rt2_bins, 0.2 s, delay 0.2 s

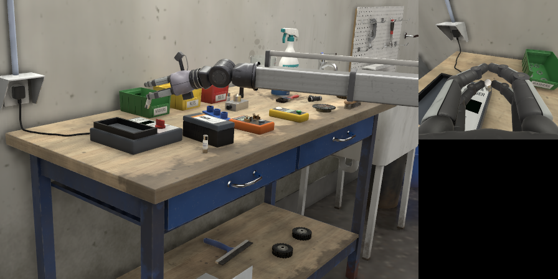R 466 -1097 135, 29 -91 -30, -95 -31 -1, 0, tips 18 -6 146, 18 7 146, -18 12 146, -18 -14 147. Camera 1576 50 453, -74 -61 -29, -64 77 3

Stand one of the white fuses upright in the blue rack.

0 91 125 128 129 129 123 255 128 128 128 128 128 128 128 128 128 128 128 128
